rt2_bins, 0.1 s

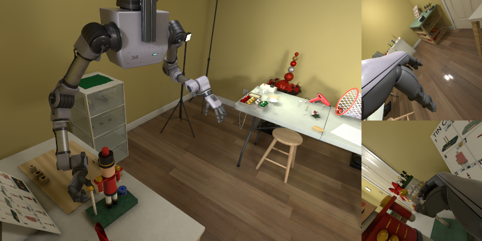R 325 -457 157, 96 27 -7, 27 -96 2, 20, tips 15 30 125, 22 64 125, 5 65 125, -11 40 66, -27 38 60. L 306 344 239, 10 12 -99, -99 6 -9, 96, tips 15 12 123, 26 -105 124, 5 -106 125, -16 -106 122, -40 -102 103. Base. Camera 987 -636 898, -60 61 -51, 68 73 7

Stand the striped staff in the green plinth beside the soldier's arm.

0 131 129 128 128 128 128 202 128 128 128 128 128 128 128 128 128 128 128 128 128 128 128 128 128 128 128 128 128 0 128 128 128 128 128 128 128 128 128 128 128 128 128 128 128 128 128 128
